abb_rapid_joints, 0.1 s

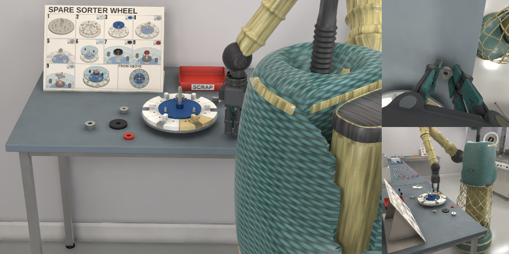R joints 141 29 17 130 -70 -36 23, 553 -233 34, -1 -1 -100, -62 79 0, 26. Torso joints 618. Base. Camera -724 931 958, 69 -54 -47, -61 -79 2
MoveAbsJ [140.9,29.2,16.6,130.5,-70.2,-35.9,23.1], vmax, fine, tool0;
g_MoveTo 26.2;
Set_torso [618.5];
Set_base [0.0,0.0,0.0];

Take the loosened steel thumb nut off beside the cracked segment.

MoveAbsJ [140.5,28.8,16.4,130.5,-70.8,-35.2,23.9], vmax, fine, tool0;
g_MoveTo 0.0;
Set_torso [617.4];
